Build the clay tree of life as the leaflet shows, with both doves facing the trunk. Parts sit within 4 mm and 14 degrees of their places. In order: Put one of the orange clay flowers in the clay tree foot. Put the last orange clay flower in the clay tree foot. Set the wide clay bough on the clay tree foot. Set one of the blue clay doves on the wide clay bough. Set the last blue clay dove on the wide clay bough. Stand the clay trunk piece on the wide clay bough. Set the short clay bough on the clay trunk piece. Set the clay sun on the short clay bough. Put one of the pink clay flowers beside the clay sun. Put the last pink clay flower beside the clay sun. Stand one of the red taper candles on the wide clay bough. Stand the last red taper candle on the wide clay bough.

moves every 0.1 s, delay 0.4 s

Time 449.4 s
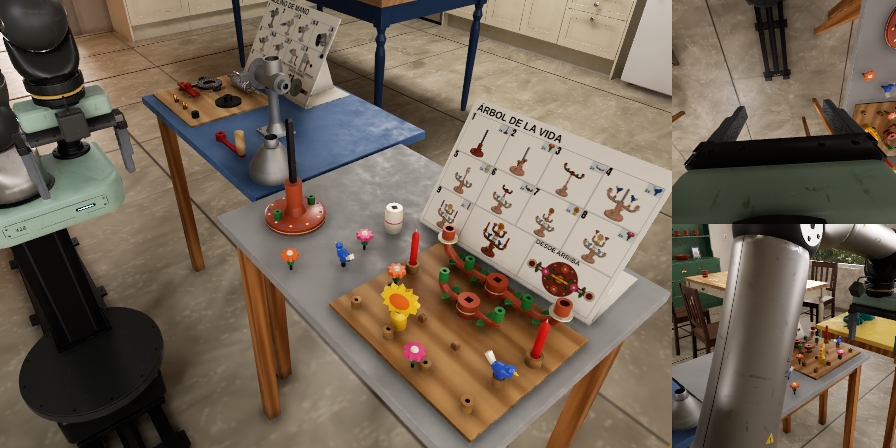C537 R409600411500600500580500560110e346531476

hold
B502500502
B507500509
B514500517
B521500526
B528500534
B535499542
B541497550
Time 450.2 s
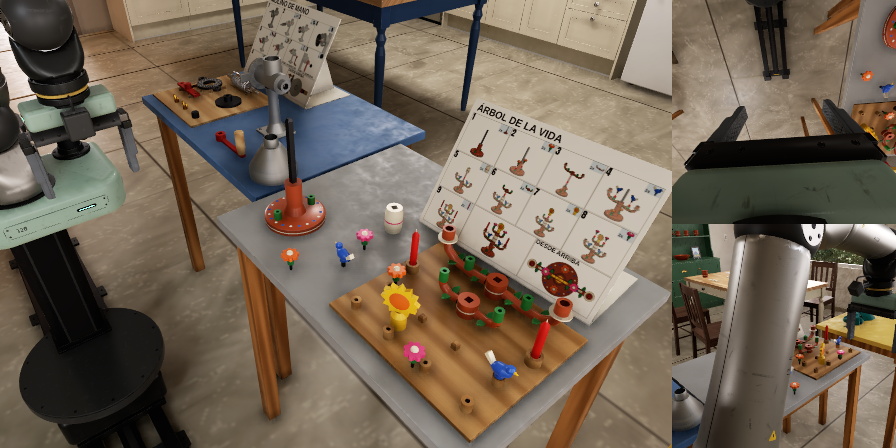C537 R413600411500600500579500562110e349531474

B547495556
B552493561
B557489566
B561485571
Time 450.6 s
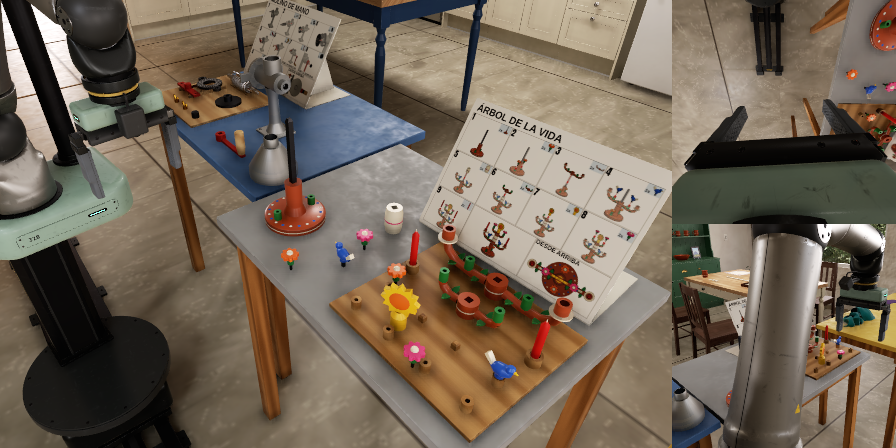C537 R432600413500600500570500571110e361531467

B564482574
B565477576
B564472577
B562469577
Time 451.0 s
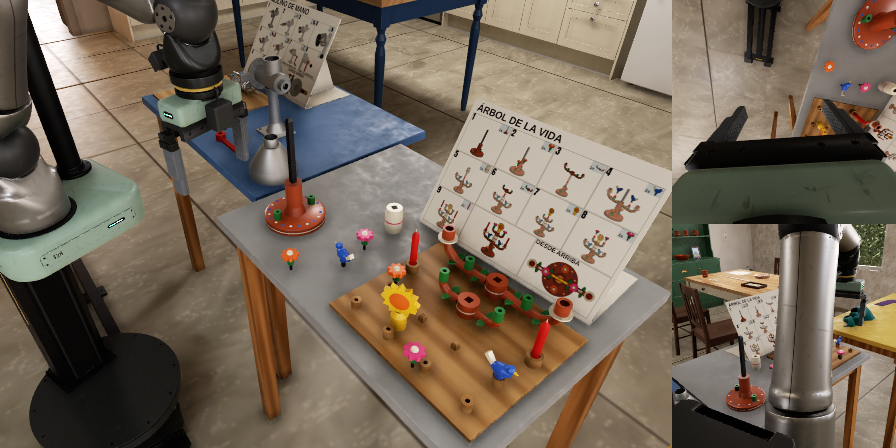C537 R457600416500600500557500582110e375531459

B560466577
B556464575
B551462572
B545461568
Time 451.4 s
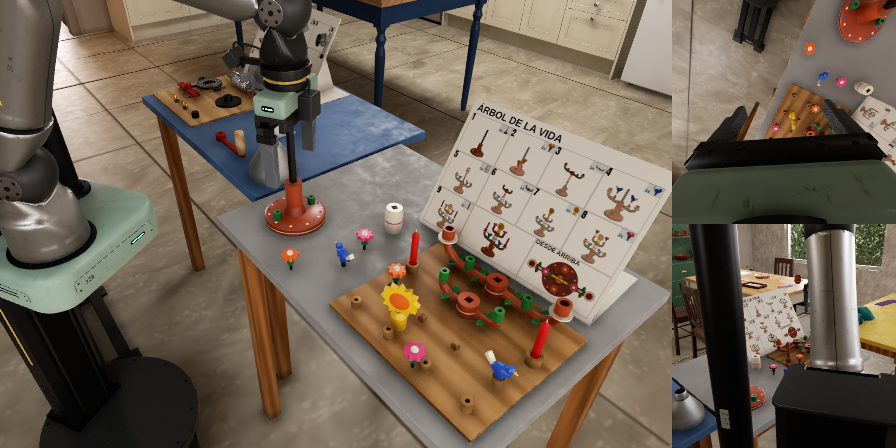C537 R486600422500600500536500593110e396531446

B540462564
B535464559
B529467553
B524471546
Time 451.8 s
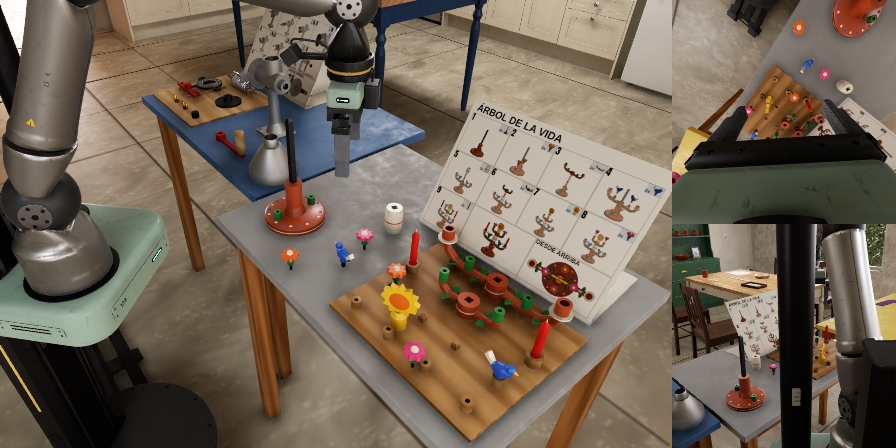C537 R506600431500600500514500599110e414531433

B519475539
B513480531
B509485522
B506491514
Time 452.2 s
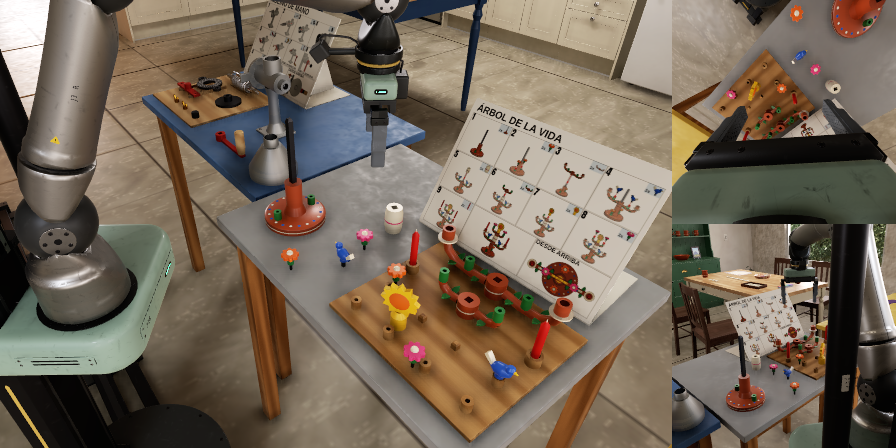C537 R517600438500600500495500600110e428531423

hold
hold
hold
hold
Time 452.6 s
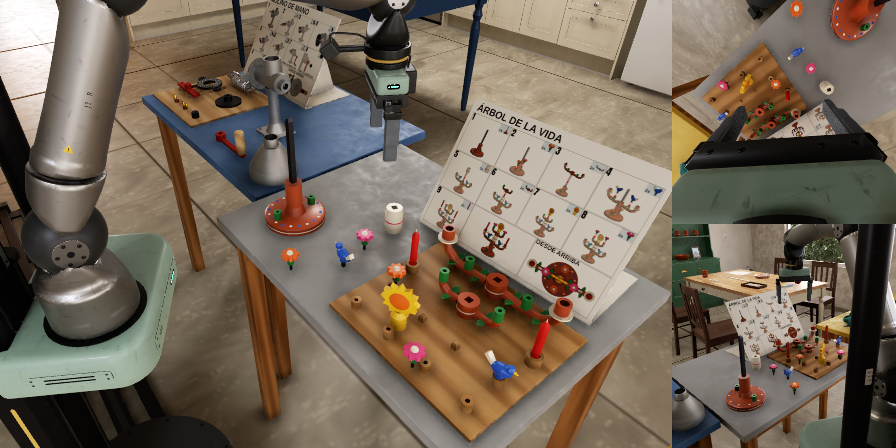C537 R519600441500600500487500599110e432531419

hold
hold
R502505498
R505512495500498499500
R508524493500493498500
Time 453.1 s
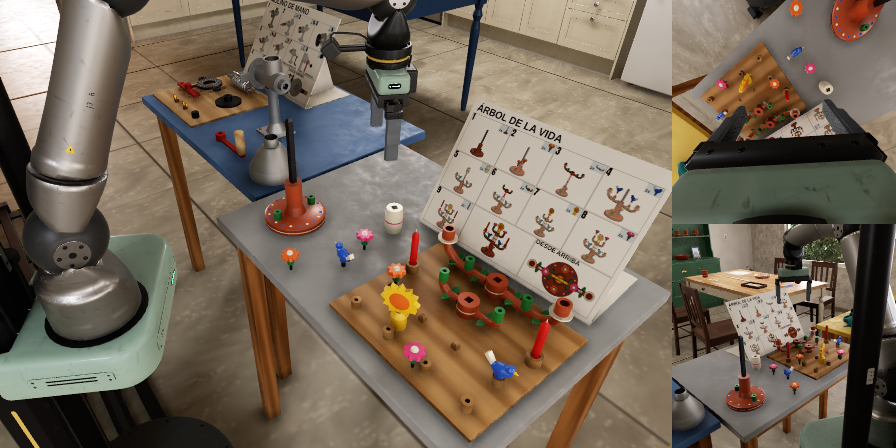C537 R519600442500600500487500599110e432531419

R509533492501489497493
R509539493501486496500
R509541493502483495476
R508542494502482494500
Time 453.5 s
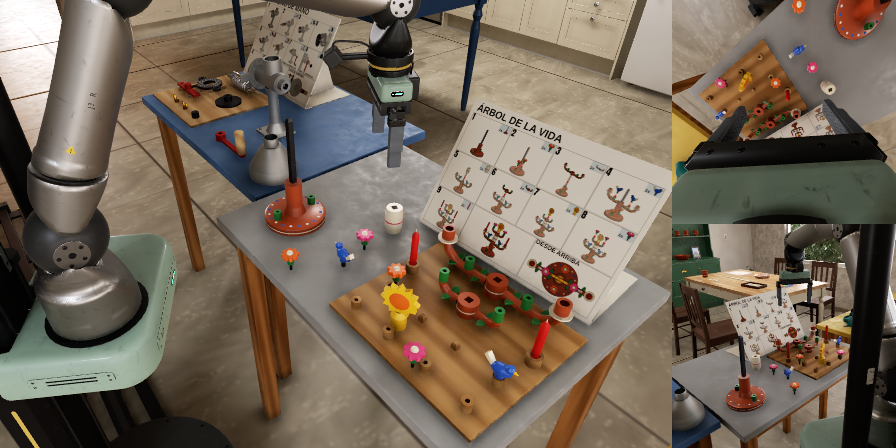C537 R521604440501600500485500599110e433531419

R508543494502482494481
R507542495503482495500
R507542496503483495500
R505542496503483495500
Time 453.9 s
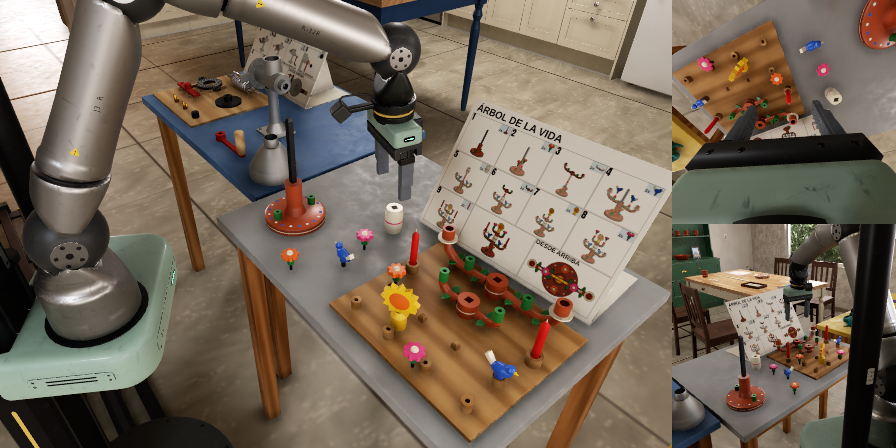C537 R525624437508600504459500591078e437533418

R504542497503484496500
R504540497503489497500
R502535499502494498497
R501526499
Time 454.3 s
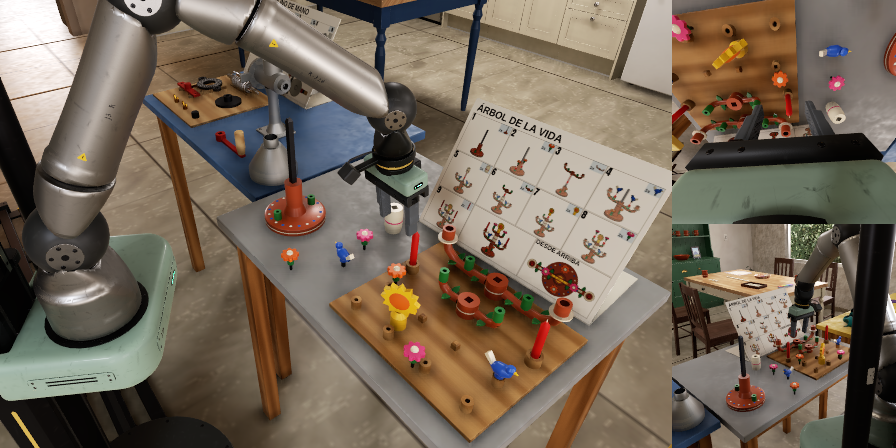C537 R528640435513599510439500579059e443535417

R500517500
R500508500
R500502500
hold
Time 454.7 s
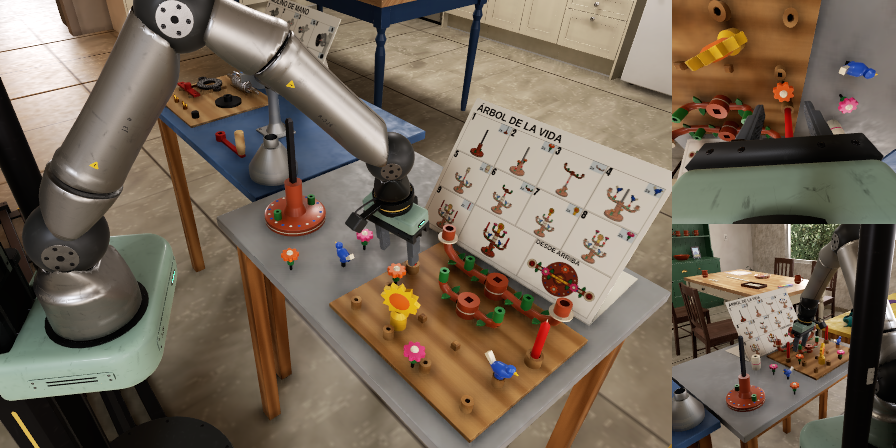C537 R529658434515598515428500569056e453541414

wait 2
R499505500
R499510500500500500492
R500515500
R500516500500500500489
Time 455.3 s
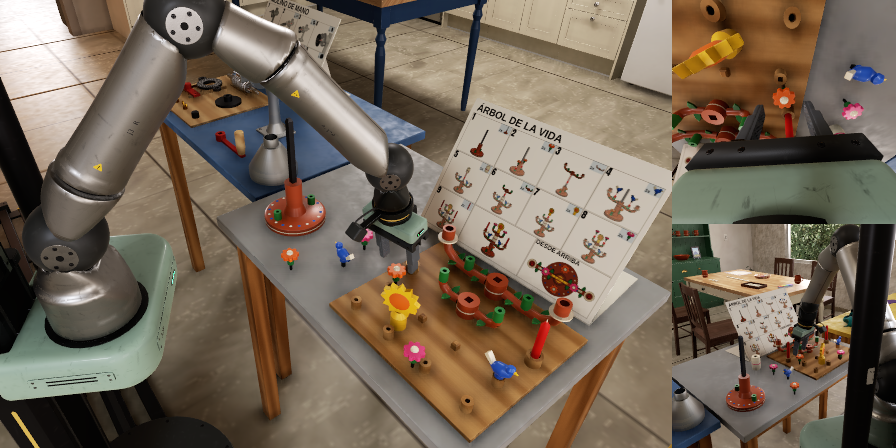C537 R529660434515598515428500569056e454542414

R500513500
R500509500
R500504500
hold
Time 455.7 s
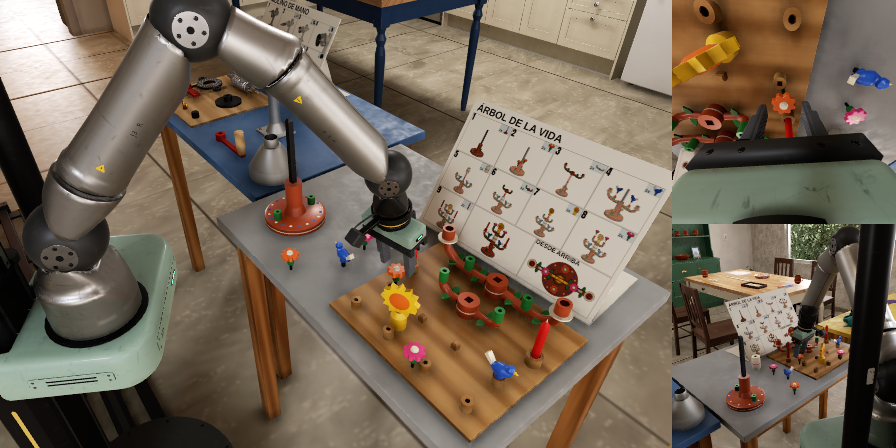C537 R529664434515598515428500569048e456544414

hold
R500500500500500500487
hold
hold
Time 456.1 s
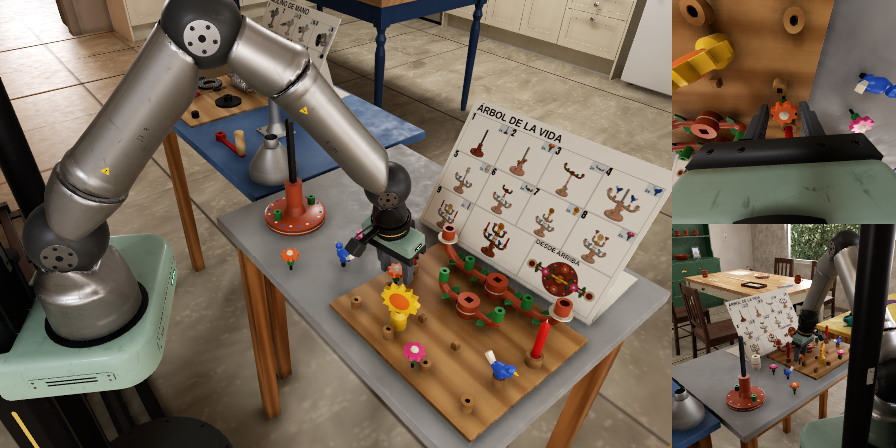C537 R529668434515598515428500569044e458545414

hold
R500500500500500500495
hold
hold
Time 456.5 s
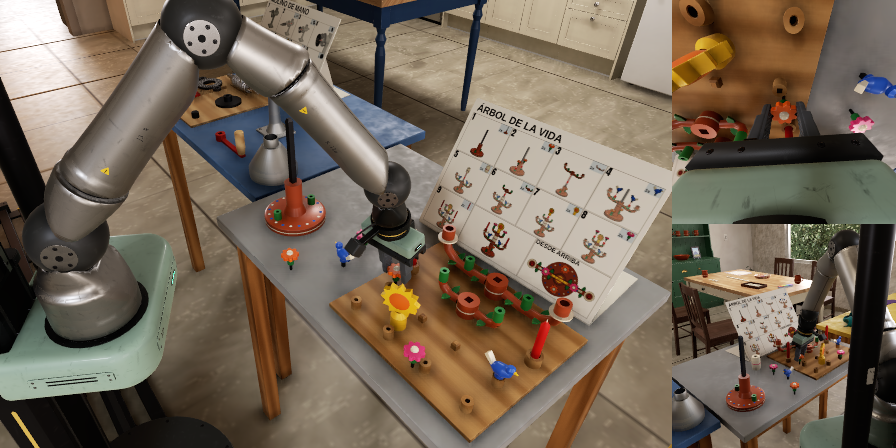C537 R529668434515598515428500569035e458545414

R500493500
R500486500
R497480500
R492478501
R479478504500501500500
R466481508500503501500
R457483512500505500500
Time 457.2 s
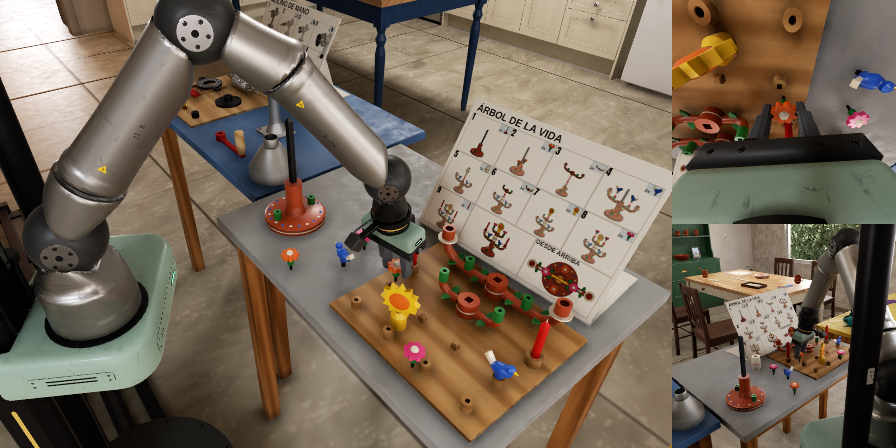C537 R528663434515598515428500569035e455543414

R453486515500507500500
R451488519500508501500
R452490522500508501500
R453491525500508501500
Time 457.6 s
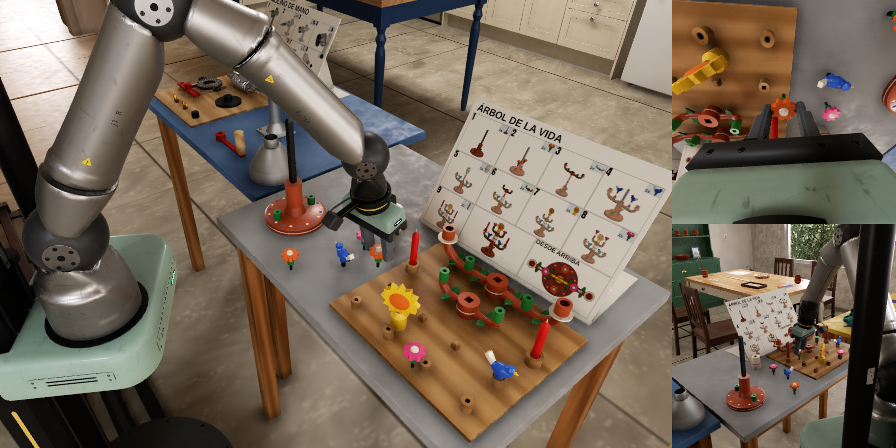C537 R515654437516598515431500572035e442534414

R455492529500507500500
R457494533500507500500
R460496536500508501500
R464498540500508501500
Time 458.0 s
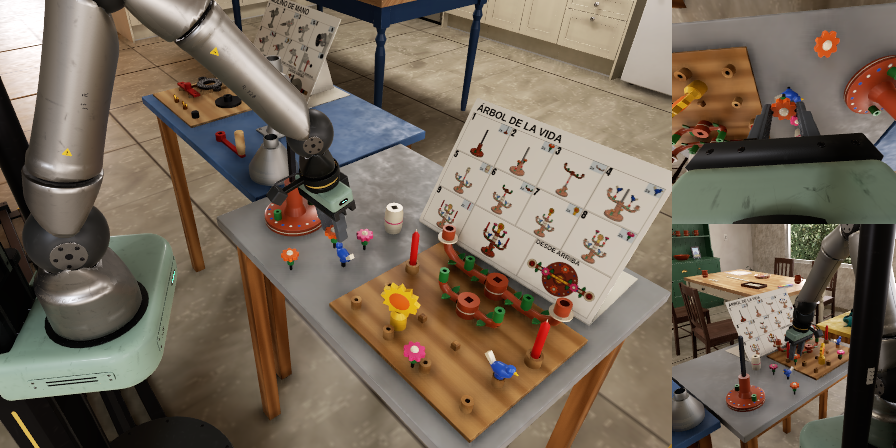C537 R493649447517598513441500580035e425527416

R468501543500508500500
R474505546500507500500
R480509547500506500500
R487516541501504500500e504510534
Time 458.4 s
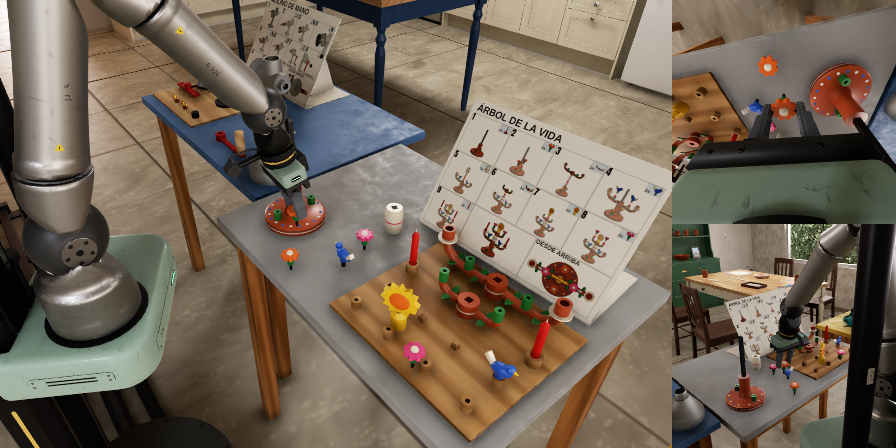C537 R476647463518598510450500587035e415525418

R493520532501502500500
R498520518
R501518507
R500510501
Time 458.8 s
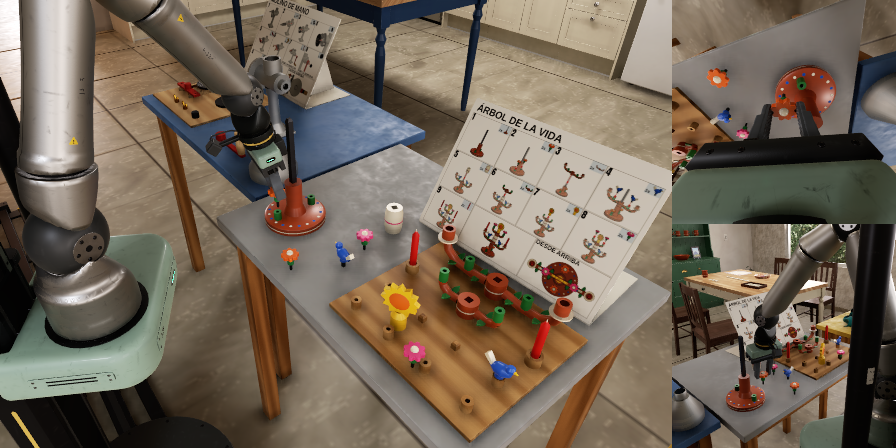C537 R467652482520598509458500591035e415528430

R500504500
hold
hold
hold
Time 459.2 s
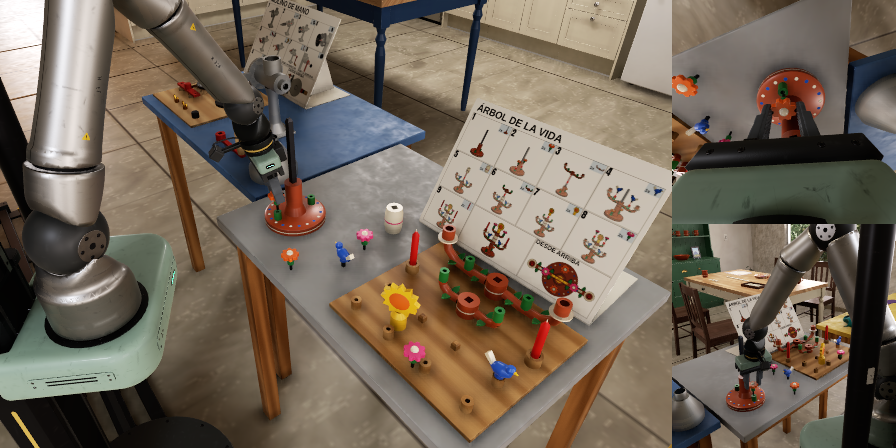C537 R466659487519598509459500591035e418532438

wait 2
R500494500
R500486500
R500479499499500501500
R500478499
R500491500499500501500
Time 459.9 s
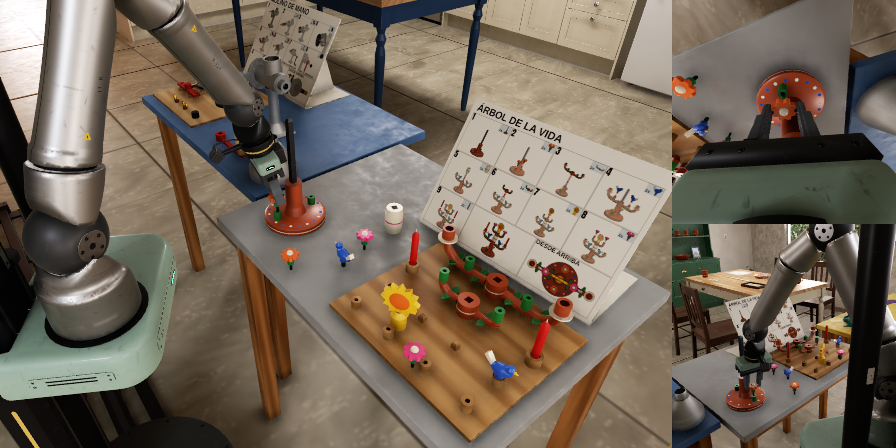C537 R466659487519598509459500591035e418532438

R500507500
R500517500
R499517499
R500511500
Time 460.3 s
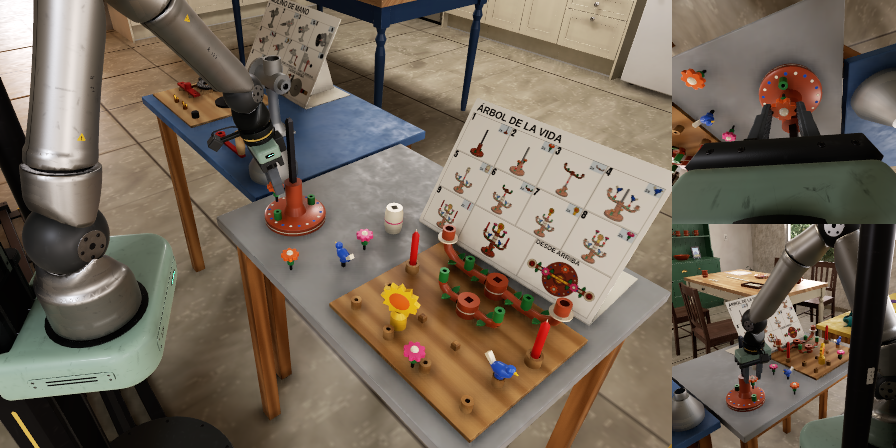C537 R466651487519598508458500591035e416529432

hold
R500501500
hold
hold
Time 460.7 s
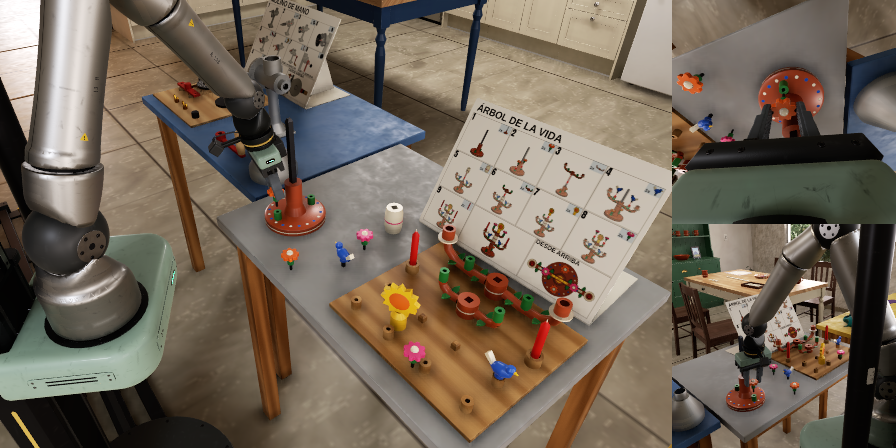C537 R466657487518598507459501591035e418531437

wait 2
R500501500499500500500
R500502500
R500504500
R500505500
R500505500
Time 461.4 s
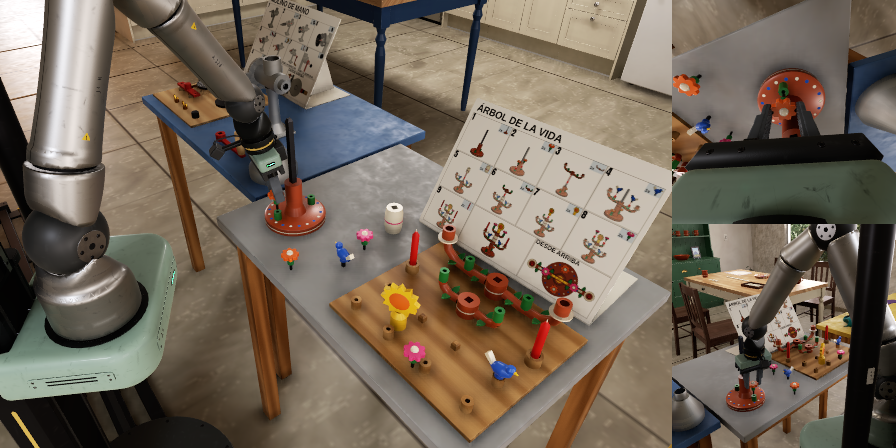C537 R466658487518598507459501591035e418531437

R500505500
R500505500
R500505500
R500505500
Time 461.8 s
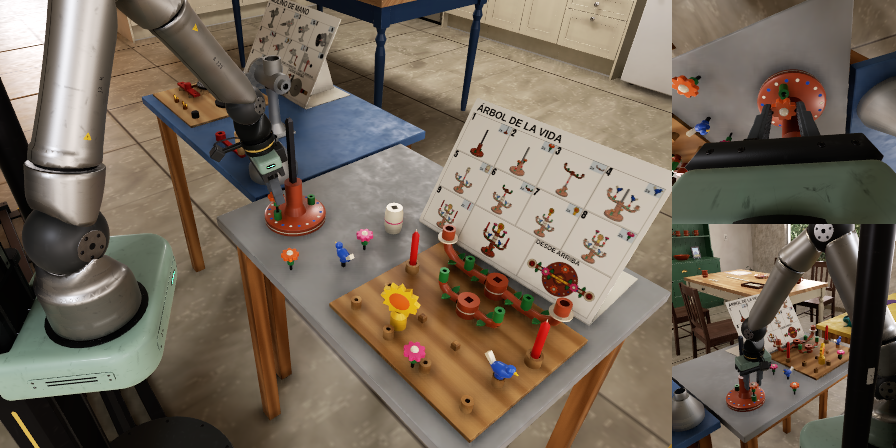C537 R466659487518598507459501591035e418532438

R500505500
R500504500
R500504500
hold
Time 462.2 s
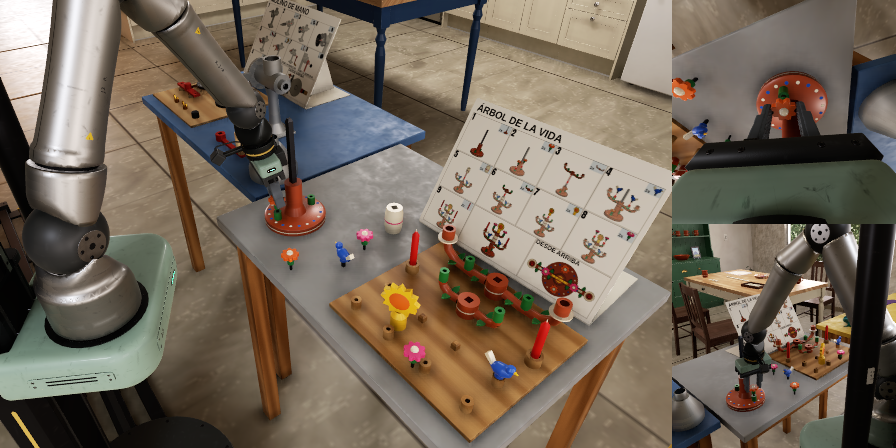C537 R466662487518598507459501591035e419533440

R500501500
hold
hold
R500500500500500500511
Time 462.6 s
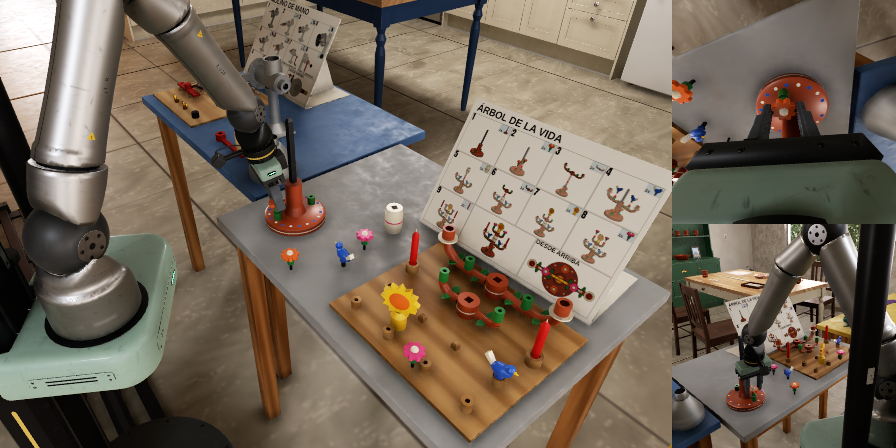C537 R466663487518598507459501591035e420534441

hold
hold
hold
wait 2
R499494499
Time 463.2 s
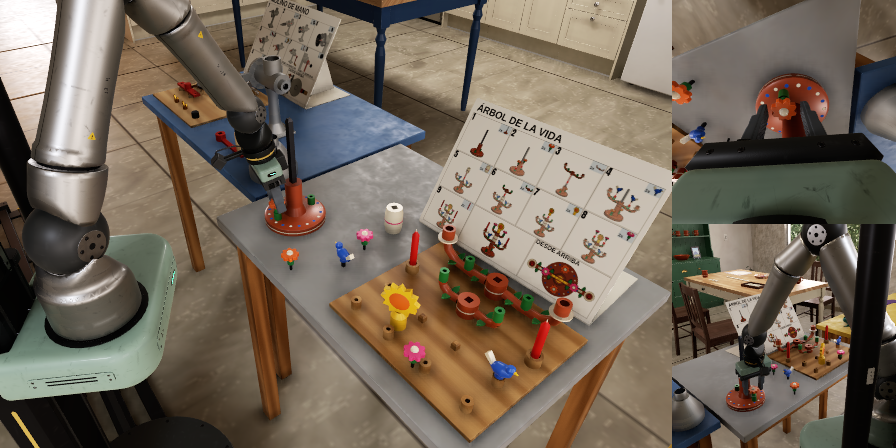C537 R466663487518598507459501591046e420534441

R497487498
R496480496499500501500
R497476492498500504500
R501480483496499509500
R504487475494498513503
R505493472493497516500
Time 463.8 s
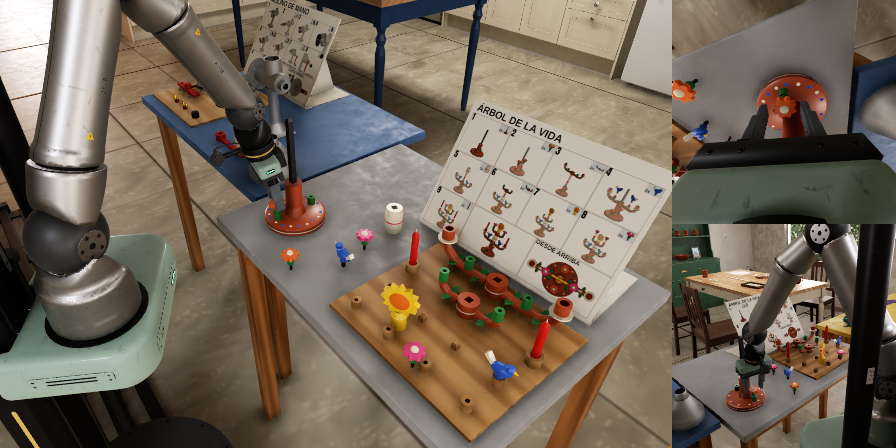C537 R465660486518598507458502591046e418531437

R506497471493497517504
R507501470492497516500
R508503470491497516503
R507504470491497516500
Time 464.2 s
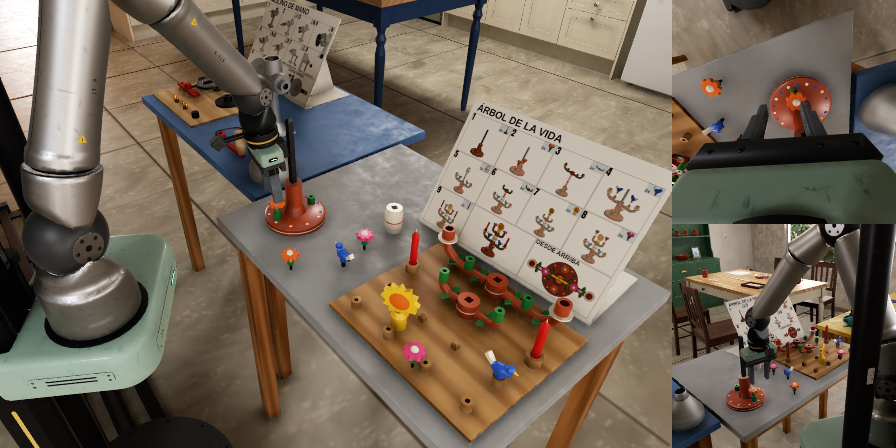C537 R466652478503600500456501590049e421530430

R508505471491497516500
R508506471491497516500
R509509472492497515500
R508513474494498511500
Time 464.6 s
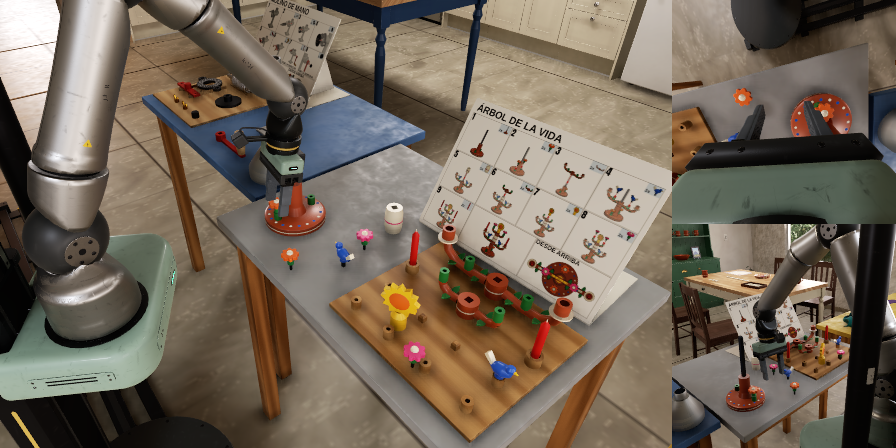C537 R469652465479597488452501588056e431534432

R507516479496499506500
R504516488498499503500
R502514496
R501508500
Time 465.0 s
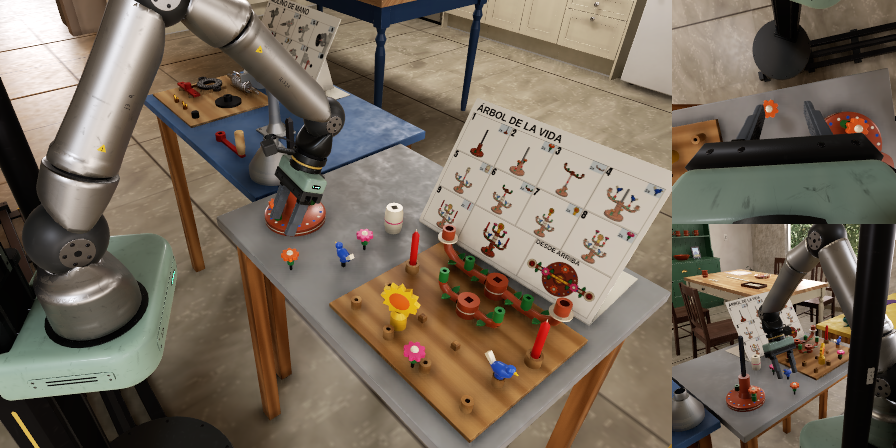C537 R473656452458587475448499585056e443541435

R500503500
R500501500
hold
hold
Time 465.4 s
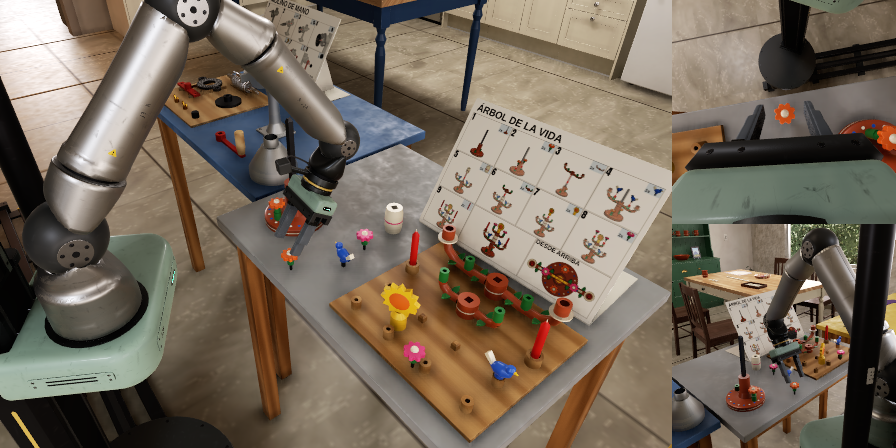C537 R474662448454585472447499585056e448544436

R500504500
R500509500500500500493
R500514500
R500516500500500500492
